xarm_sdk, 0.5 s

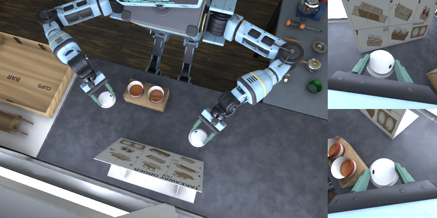R 532 -171 121, 29 50 -82, 87 -50 0, 70. L 576 300 100, 66 -38 -65, -50 -87 0, 68. Base. Camera 877 267 1198, -32 -14 -94, -30 95 -4
right.set_servo_cartesian([532.3, -170.9, 121.2, 179.9, -35.4, 60.3])
right.set_gripper_position(537)
left.set_servo_cartesian([575.7, 300.4, 100.1, -179.8, -49.7, -29.8])
left.set_gripper_position(527)
base.move(0.0, 0.0, 0.0)

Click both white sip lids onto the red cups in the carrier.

right.set_servo_cartesian([474.8, -131.7, 135.2, 180.2, -35.5, 88.1])
right.set_gripper_position(522)
left.set_servo_cartesian([480.8, 183.9, 120.9, -180.1, -49.7, -51.8])
left.set_gripper_position(513)
base.move(-0.1, 0.0, 0.0)
